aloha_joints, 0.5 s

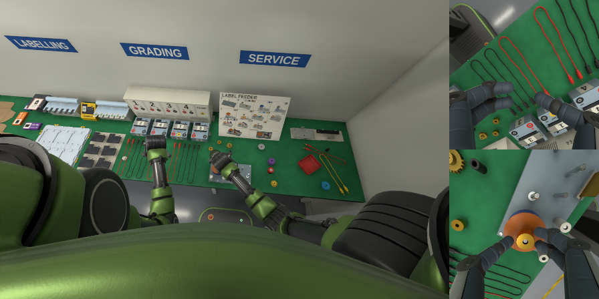R joints -44 1 81 -12 -43 -161, 413 79 84, 0 -1 -100, -85 -52 0, 31, tips 0 -25 146, 12 24 146, -12 23 146. L joints 19 -10 106 -22 -62 -145, 425 379 168, 0 0 -100, 65 76 0, 28, tips 0 23 129, 12 -22 131, -12 -22 130. Torso joints 827. Base. Camera 93 7 1010, 42 4 -91, 10 -100 0
[0.337, -0.175, 1.854, -0.377, -1.085, -2.535, 0.22, 0.000, 0.023, 0.129, 0.012, -0.022, 0.131, -0.012, -0.022, 0.130, -0.773, 0.018, 1.408, -0.217, -0.752, -2.816, 0.25, 0.000, -0.025, 0.146, 0.012, 0.024, 0.146, -0.012, 0.023, 0.146, 0.827, 0.000, 0.000, 0.000]

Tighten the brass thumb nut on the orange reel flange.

[0.337, -0.175, 1.854, -0.377, -1.085, -2.535, 0.22, 0.000, 0.023, 0.129, 0.012, -0.022, 0.131, -0.012, -0.021, 0.130, -0.785, 0.016, 1.412, -0.274, -0.766, -2.719, 0.18, 0.000, -0.020, 0.146, 0.012, 0.020, 0.146, -0.012, 0.019, 0.146, 0.827, 0.000, 0.000, 0.000]
